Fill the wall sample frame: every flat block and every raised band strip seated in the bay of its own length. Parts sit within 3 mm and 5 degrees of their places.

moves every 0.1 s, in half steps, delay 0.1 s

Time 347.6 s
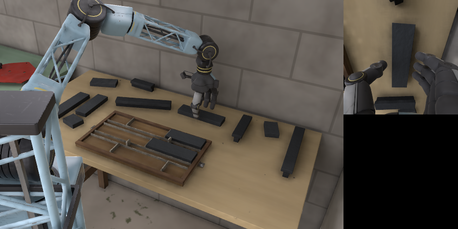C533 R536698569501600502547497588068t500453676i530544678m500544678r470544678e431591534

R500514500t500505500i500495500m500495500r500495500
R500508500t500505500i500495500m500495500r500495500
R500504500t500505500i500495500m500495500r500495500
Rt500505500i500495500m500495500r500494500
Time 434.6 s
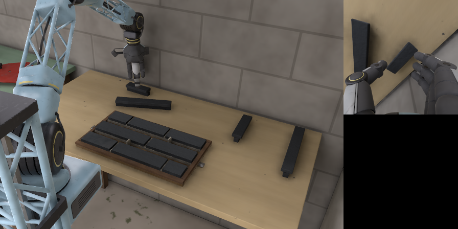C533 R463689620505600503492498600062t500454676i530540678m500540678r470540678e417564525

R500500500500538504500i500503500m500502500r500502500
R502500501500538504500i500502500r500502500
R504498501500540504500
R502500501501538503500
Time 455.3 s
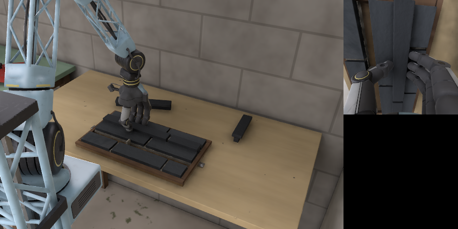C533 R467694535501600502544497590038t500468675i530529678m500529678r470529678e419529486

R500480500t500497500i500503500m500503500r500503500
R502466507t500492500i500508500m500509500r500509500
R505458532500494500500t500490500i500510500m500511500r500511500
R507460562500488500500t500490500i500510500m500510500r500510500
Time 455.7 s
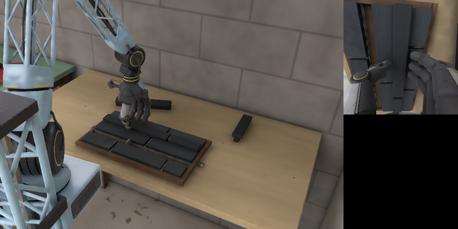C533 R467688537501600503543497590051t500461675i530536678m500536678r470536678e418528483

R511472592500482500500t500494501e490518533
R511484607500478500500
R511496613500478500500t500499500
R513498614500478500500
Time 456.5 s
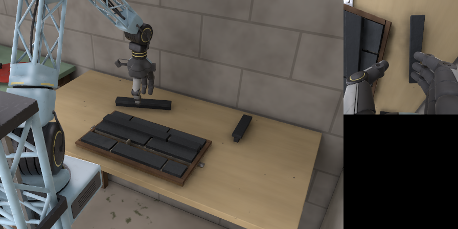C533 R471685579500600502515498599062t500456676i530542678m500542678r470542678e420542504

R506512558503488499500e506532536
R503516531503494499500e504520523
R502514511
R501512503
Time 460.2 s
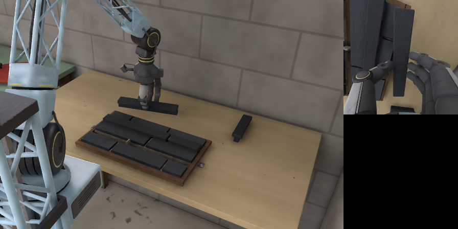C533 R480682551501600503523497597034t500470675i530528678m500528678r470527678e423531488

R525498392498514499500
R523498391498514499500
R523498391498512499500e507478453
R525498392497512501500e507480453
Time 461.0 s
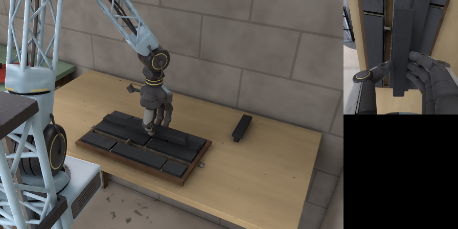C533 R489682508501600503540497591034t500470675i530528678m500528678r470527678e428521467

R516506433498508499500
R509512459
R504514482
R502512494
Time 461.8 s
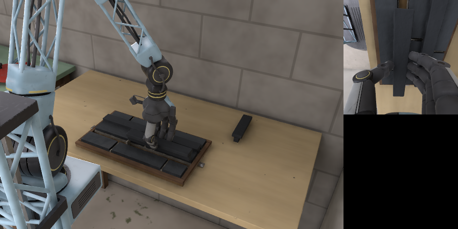C533 R492685498501600502544497590034t500470675i530528678m500528678r470527678e431521465

hold
R500502500
R502508501
R500518500
R500524500
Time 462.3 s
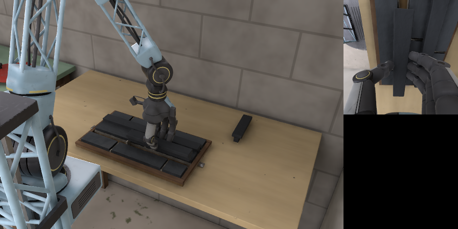C533 R492686498501600502544497590034t500470675i530528678m500528678r470527678e432522467

R498524499
R497522501
R498520499
R500518500
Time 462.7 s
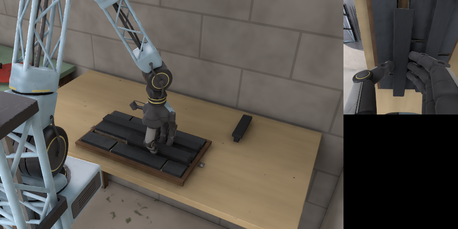C533 R491692498501600502544497590034t500470675i530528678m500528678r470527678e435524471

R500512500
R501506498
hold
hold
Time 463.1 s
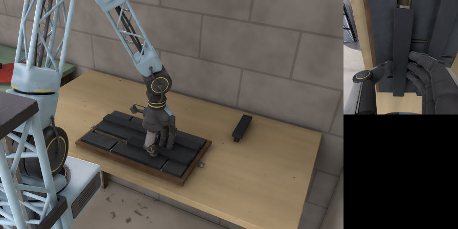C533 R491694498501600502544497590034t500470675i530528678m500528678r470527678e437525473

hold
R500502500t500512496i500493498m500493498r500493498
Rt500501500i500499500m500499500r500499500
Rt500499500i500501500m500501500r500501500
hold
Rt500499500i500501500m500500499r500500499
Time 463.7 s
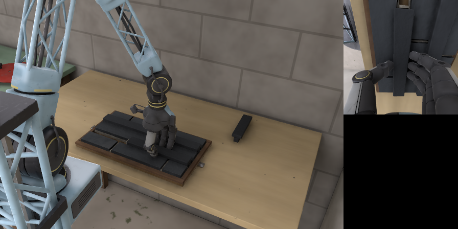C533 R492694498501600502544498590037t500470675i530530678m500530678r470530678e437525473

Rt500498500m500500499r500500499
Rt500494501i500504500m500505500r500505500
Rt500488501i500509500m500510500r500510500
R498500499t500482501i500511500m500512500r500512500
Rt500482501m500508500r500508500
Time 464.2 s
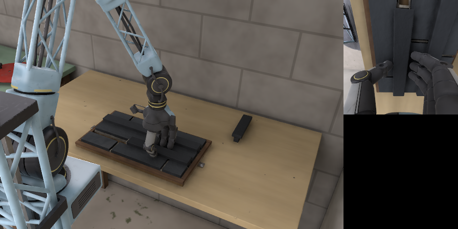C533 R492694498501600502544497590053t500462675i530538678m500539678r470538678e437525473

Rt500485500i500504500
Rt500489500m500501500
Rt500493500
R499502497t500497500
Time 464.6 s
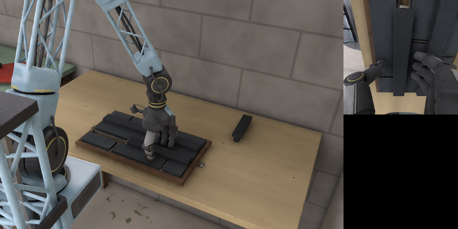C533 R491694498501600502544497590070t500448675i530542678m500542678r470542678e437525473

Rt500499500
R499500497t500501500
R500488500t500502501
R499472502t500504501
R514460509500506500500t500506500
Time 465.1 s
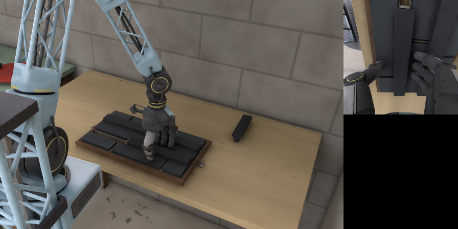C533 R491693498501600502544497590069t500449676i530542678m500542678r470542678e435524471

R535458520500518500500e480496501
R557468530500528500500t500504500
R569482538500536500500
R576492541500540500500
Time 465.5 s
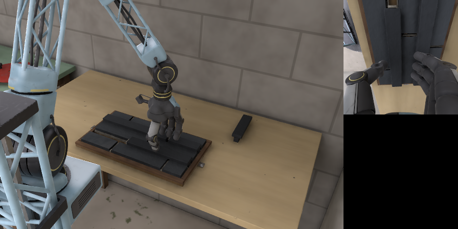C533 R499685502502600502556497583064t500455676i530542678m500542678r470542678e434525474

R580498543500542500500
R580500543500542500500
R578500542500542500500
R578500544500540500500
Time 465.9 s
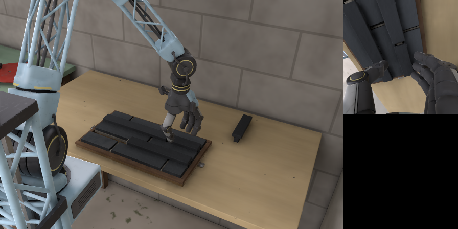C533 R515685511502600501578498563063t500455676i530542678m500542678r470542678e439532487

R578500542501540498500
R578500542503542499500e525546558
R576500543503542499500
R576500543501540498500
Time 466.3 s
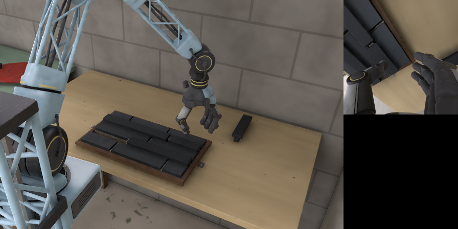C533 R531685519502600501593498537063t500456676i530542678m500542678r470542678e444542499

R578500542501540498500
R578500542500542500500
R578500542502542501500
R578500544503540499500
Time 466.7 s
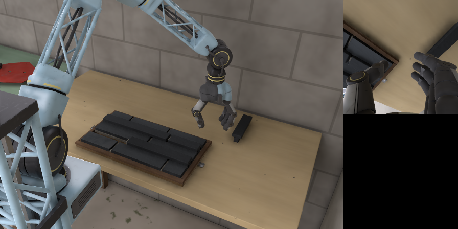C533 R547685528502600499600498509063t500456676i530542678m500542678r470542678e452553509

R579500540501540498500
R576500541501540498500e539564538
R576502543501540498500e542568535
R573502540503538499500e543564527
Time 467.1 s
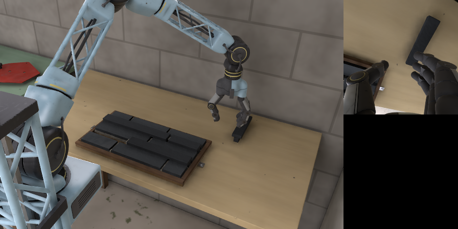C533 R562685537502600499598498480063t500456676i530542678m500542678r470542678e460566516

R566504535503534499500
R550508525503526499500
R530514516501516498500
R514514507501508498500
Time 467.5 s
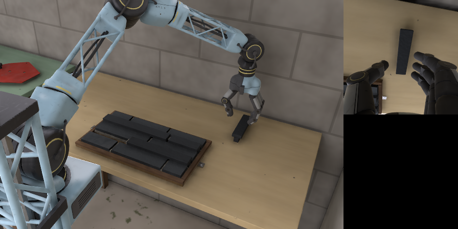C533 R574686543502600499591497460063t500456676i530542678m500542678r470542678e468576520

R505512504
R500508500
hold
R500502500
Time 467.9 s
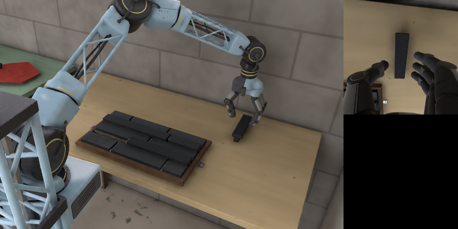C533 R575689544503600499590497457063t500456676i530542678m500542678r470542678e469578520

R499500502500500500500
R500500500
hold
hold
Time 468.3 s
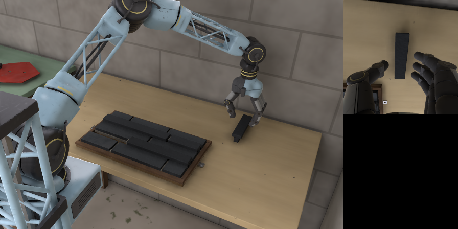C533 R576689544503600499590497457063t500456676i530542678m500542678r470542678e469578520

R502510501t500504500i500496500m500497500r500497500
R501520503t500505500i500495500m500495500r500495500
R501532503t500505500i500495500
R499534502t500505500i500495500m500495500r500495500
R500530500t500505500i500495500m500495500r500495500
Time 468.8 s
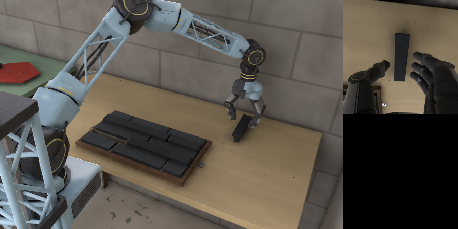C533 R576693544503600499590497457055t500460676i530537678m500538678r470538678e470580521

R500522500t500505500i500495500m500495500r500495500
R500514500t500506500i500495500m500495500r500495500
R500508500t500506500i500495500m500495500r500495500
Rt500506500i500495500m500495500r500495500
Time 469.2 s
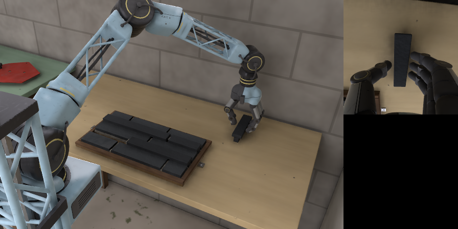C533 R576698544503600499590497458043t500466676i530532678m500532678r470532678e471582521

Rt500506500i500500499m500495500r500495500
Rt500501500i500501500m500495500r500495500
Rt500509497i500495499m500496499r500497499
Rt500518494i500489498m500492498r500492498
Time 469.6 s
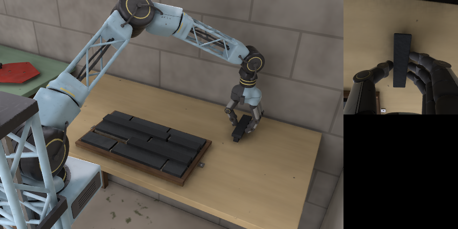C533 R576698544503600499590497457037t500469676i530531678m500529679r470528678e471582521

Rt500525490i500486496m500488496r500489496
Rt500524491r500488496
R501490498t500524491i500486496m500487496r500487496
R501472498
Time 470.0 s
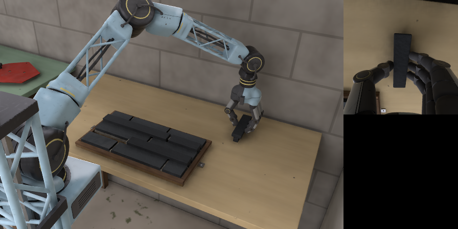C533 R576698544503600499590497457034t500471675i530529678m500528678r470528678e471582521

R490448498500498500500
R472428496500492500500e466452489
R443428492500482500500e443436487
R413446487500472500500e427424484
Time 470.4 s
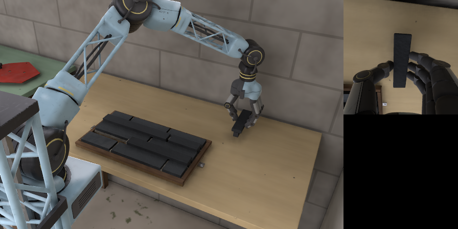C533 R572687544503600499592497461034t500471675i530528678m500528678r470528678e464573519

R394470482500464500500e419420478
R386486481500460500500
R384494480499460502500
R384498480497460501500
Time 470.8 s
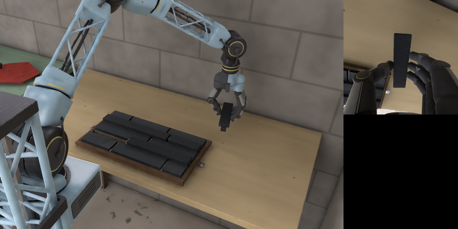C533 R551682540503600501599497485034t500471675i530528678m500528678r470528678e448557513

R383498482497460501500
R383500482497460501500
R384498480499462502500e438446455
R384498480499462502500
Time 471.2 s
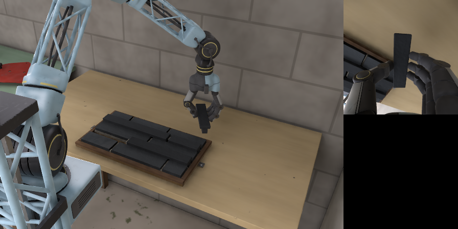C533 R528682536503600501599497513034t500471675i530528678m500528678r470528678e435544504

R383498482499460502500
R383498482497460501500
R386500481497462501500
R384500480499462502500
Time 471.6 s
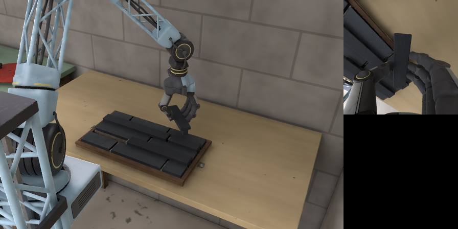C533 R504681532503600501592497540034t500471675i530528678m500528678r470528678e424534492

R385498481499460502500e456462441
R386498481499460502500
R383498482499462502500
R384500480499462502500e478466432
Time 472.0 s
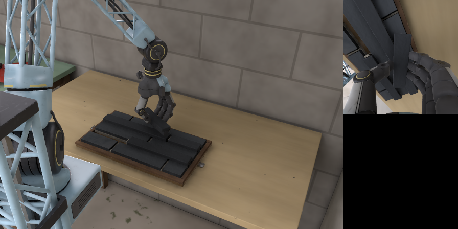C533 R481682528502600502577497563034t500471675i530528678m500528678r470528678e415526480

R386498481499460502500e489468427
R386498481497460501500e501470428
R392500481499464502500e510476433
R404500483500468500500e504482448
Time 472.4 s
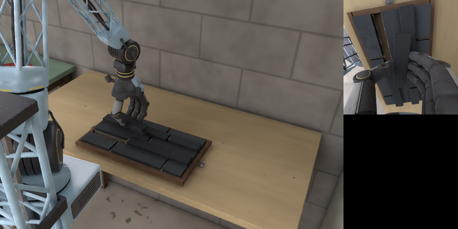C533 R458682524502600502557498582034t500471675i530528678m500528678r470528678e414520465

R428506488499476502500
R453510493499484502500
R480514497
R494512500
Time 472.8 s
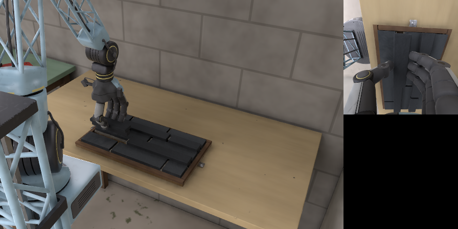C533 R445683522501600502544498590034t500471675i530528678m500528678r470528678e413519462

R500508500
hold
hold
hold
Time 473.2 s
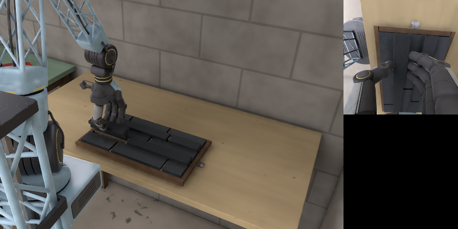C533 R444685522501600502544498590034t500471675i530528678m500528678r470528678e414519464

R499498502500498500500
hold
R500500500
hold
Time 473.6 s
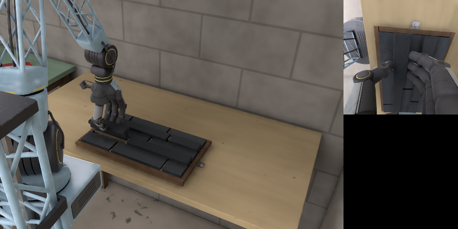C533 R444685522501600502543498590034t500471675i530528678m500528678r470528678e414519464

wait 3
R498502499500502500500
R498508499t500523492m500486495
R498518499500502500500
R501524498
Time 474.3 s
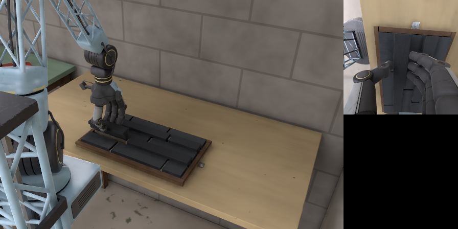C533 R444686522501600502544498590034t500471675i530528678m500528678r470528678e414520466

R501526498
R503524499
R503520499
R500518500
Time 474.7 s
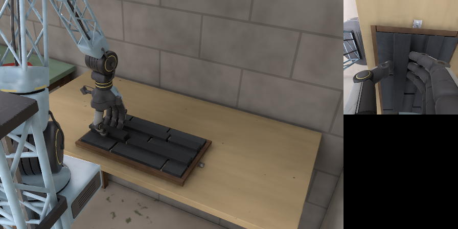C533 R444692522501600502544498590034t500471675i530528678m500528678r470528678e414522471

R500512500
R500508500
hold
hold
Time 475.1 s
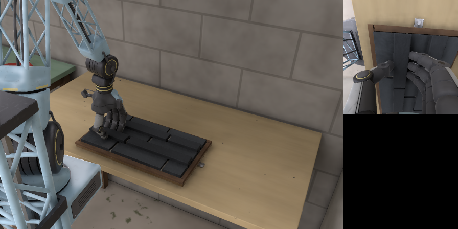C533 R444694522500600502544498590034t500471675i530528678m500528678r470528678e415523473

Rt500517494i500490497m500490497r500490497
Rt500506498i500496499m500496499r500497499
Rt500499500i500501500m500501500r500501500
R499502497
Rt500499500i500501500
Rm500501500r500501500
Rt500496501i500502500m500502500r500502500
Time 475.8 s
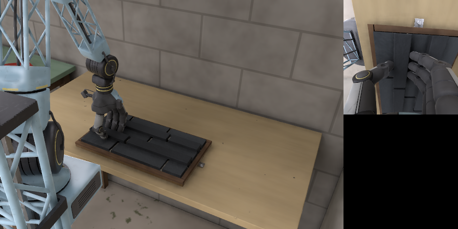C533 R444694522500600501544498590037t500470675i530531678m500530678r470530678e415523473

Rt500491501i500506500m500506500r500507500
Rt500485501i500511500m500510500r500511500
Rt500481500m500510500
Rt500482500m500506500
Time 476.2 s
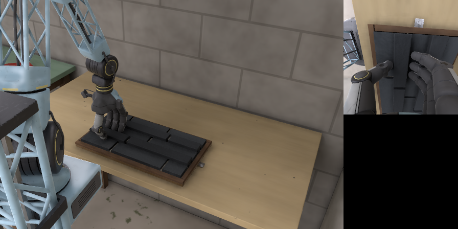C533 R444694522500600501544498590052t500463675i530539678m500538678r470538678e415523473

Rt500486500i500502500
hold
Rt500495500
Rt500498500
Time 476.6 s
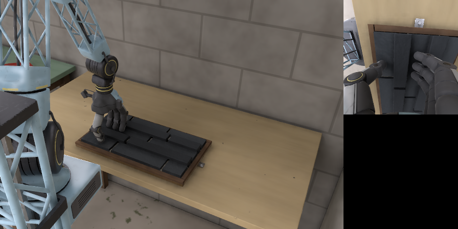C533 R444694522500600501544499590070t500448675i530542678m500542678r470542678e415523473

R500498500t500501501
R500494500t500502501
R500482500t500505501
R500464500t500506500
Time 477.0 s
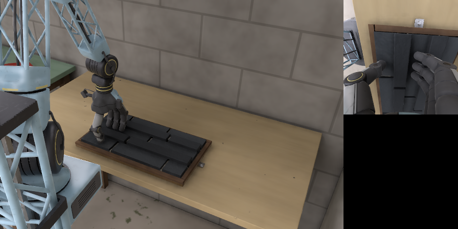C533 R444693522501600502544498590068t500450676i530542678m500542678r470542678e415522472

R500434500t500505500
R502410501t500504500e505468401
R502398501e513468390
R502400501e518474396
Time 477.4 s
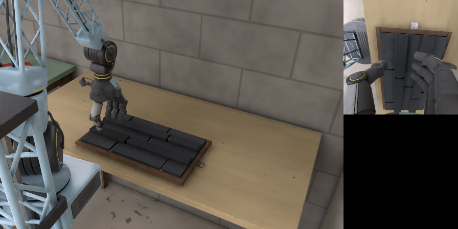C533 R444677522501600502544498590063t500455676i530542678m500542678r470542678e415517454

R500420500
R500444500
R500472500
hold
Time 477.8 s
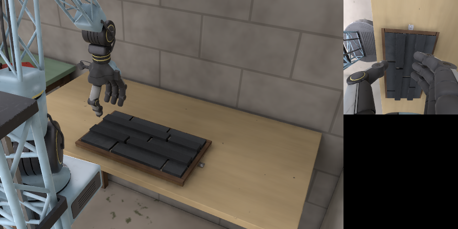C533 R444664522501600502544498590063t500455676i530542678m500542678r470542678e417514442

R500498500
hold
hold
hold
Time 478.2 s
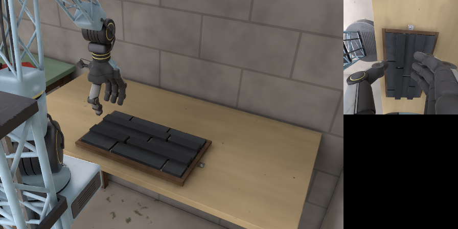C533 R444664522501600502544498590063t500455676i530542678m500542678r470542678e417514441

hold
hold
hold
hold
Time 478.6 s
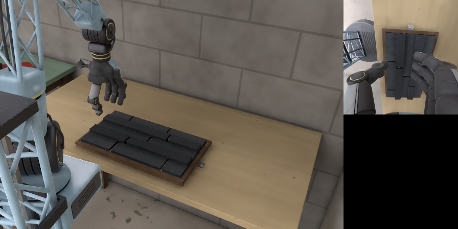C533 R444664522501600502544498590063t500455676i530542678m500542678r470542678e417514442

done
